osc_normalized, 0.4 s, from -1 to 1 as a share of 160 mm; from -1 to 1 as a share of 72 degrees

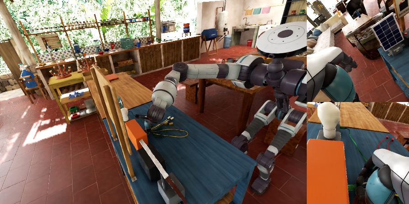R 899 -319 33, 27 -8 -96, -46 -89 -6, 0, tips 21 44 134, 28 64 134, 9 56 79. L 658 356 381, 0 0 -100, -100 0 0, 119, tips 21 14 152, 30 -130 154, 6 -130 154. Base. Camera 1156 395 676, -37 -79 -48, -87 48 -11

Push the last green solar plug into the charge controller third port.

[0.086, 0.007, 0.001, 0.000, 0.000, 0.000, 1.00, 0.000, 0.008, -0.001, 0.000, 0.000, 0.000, 0.000, 0.000, 0.000, 0.000, 0.000, 0.000, 0.000, 0.000, 0.000, -1.00, 0.000, 0.000, 0.000, 0.000, 0.000, 0.000, 0.000, 0.000, 0.000, -0.002, 0.000, 0.000]
